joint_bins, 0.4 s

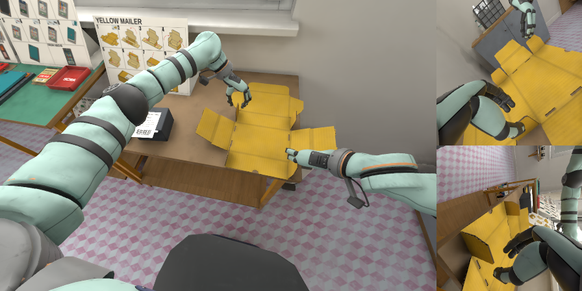R joints 48 69 -50 133 57 -48 -7, 468 -132 796, 59 0 -81, 3 100 2, 27, tips 13 19 104, 17 59 105, 3 59 106. L joints 84 32 -55 47 132 -90 -37, 637 84 798, -10 0 -99, -3 100 1, 28, tips 13 -19 104, 17 -59 105, 4 -60 105. Torso joints 149. Base. Head 14 45. Camera 201 19 1242, 49 18 -86, 24 -97 -6

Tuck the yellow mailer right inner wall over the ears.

121 122 125 122 118 133 124 88 128 128 128 128 128 128 128 128 128 124 123 129 120 124 131 119 87 128 128 128 128 128 128 128 128 128 128 128 128 128 128 128
